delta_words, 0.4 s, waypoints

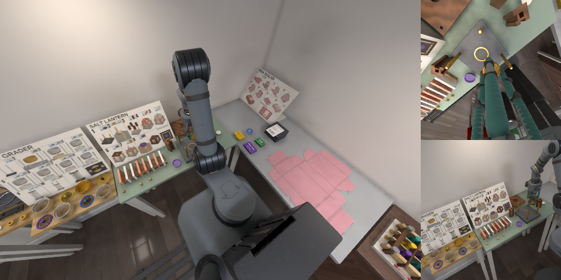R -98 671 523, 1 100 0, 85 -1 52, 44. Base. Camera 839, 0 81 59, 100 0 0

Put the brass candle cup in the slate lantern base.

R left 27 down 81 away 13 tipleft 1 close 10
